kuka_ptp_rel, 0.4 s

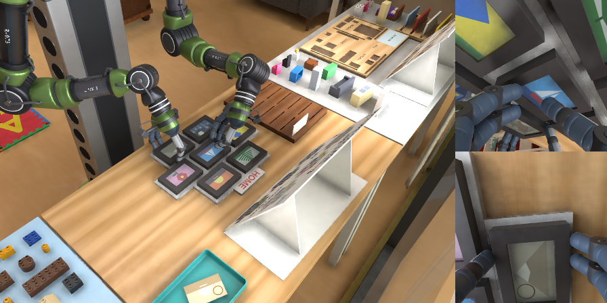R joints -41 -25 128 -27 -73 -135, 314 -82 32, 0 0 -100, -100 4 0, 74, tips 0 -44 145, 12 47 147, -12 47 147. L joints -9 -3 107 -137 81 -20, 410 34 49, -34 -37 -87, 74 -68 0, 19, tips 0 19 145, 12 -17 147, -12 -17 146. Torso joints 593. Base. Camera 924 -625 839, -41 57 -71, 79 61 4

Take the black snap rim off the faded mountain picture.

R: PTP_REL {A1 0.07, A2 0.11, A3 -0.47, A4 0.01, A5 0.33, A6 0.10}
R: GRIP(77.8)
R: SET_thumb({thumb_x 0.0, thumb_y -1.5, thumb_z 0.5})
L: PTP_REL {A1 -0.13, A2 0.00, A3 -0.22, A4 -0.02, A5 -0.22, A6 -0.04}
L: GRIP(18.9)
